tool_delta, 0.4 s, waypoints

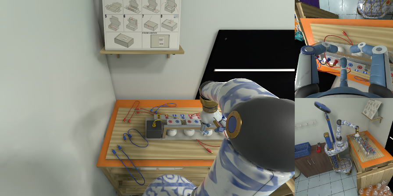R 324 517 355, 30 95 -10, -83 31 47, 34, tips 0 -25 132, 22 13 133, -22 12 132. Base. Head 0 40. Camera 1607, 0 64 76, 100 0 0

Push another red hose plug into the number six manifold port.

R486470547472514565501t500500500i500500500m500500500 B500500501 E500502
